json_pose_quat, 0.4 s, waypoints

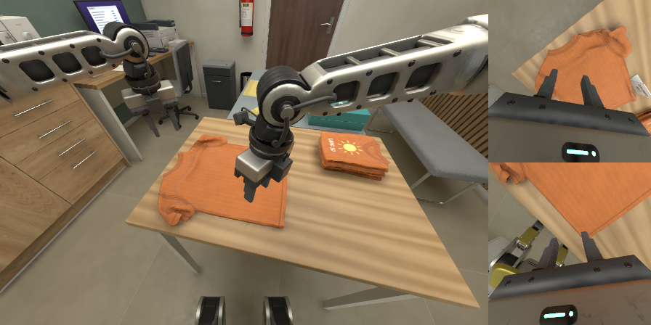R 332 -29 153, 0 9 -100, 74 -67 -6, 45. L 524 229 180, 7 0 -100, 51 -86 4, 45. Base. Head 0 46. Camera 121 0 453, 70 0 -72, 0 -100 0
{"right": {"position": [0.332, -0.029, 0.153], "rotation": [0.042, -0.912, -0.407, -0.021], "gripper": 0.045}, "left": {"position": [0.524, 0.229, 0.180], "rotation": [0.010, 0.964, 0.265, 0.033], "gripper": 0.045}, "base": [0.000, 0.000, 0.000], "head": [0.002, 0.798]}

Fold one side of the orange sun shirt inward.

{"right": {"position": [0.312, -0.117, 0.153], "rotation": [0.006, -0.790, -0.613, -0.003]}, "left": {"position": [0.403, 0.248, 0.192], "rotation": [0.001, 0.884, 0.468, 0.000]}, "head": [0.000, 0.796]}
